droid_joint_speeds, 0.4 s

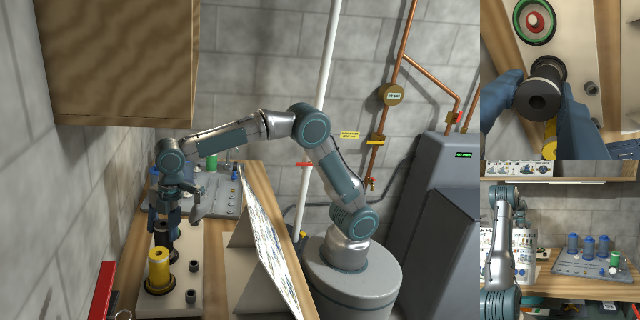R joints -40 29 77 0 73 -50, 495 391 120, 0 0 -100, -100 -1 0, 54. Torso joints 61. Base. Camera 51 1014 720, 34 -84 -42, -91 -40 7

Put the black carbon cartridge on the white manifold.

[0.00, 0.02, 0.06, 0.00, -0.08, 0.00, 0.49, 0.000, 0.000, 0.000, 0.000]
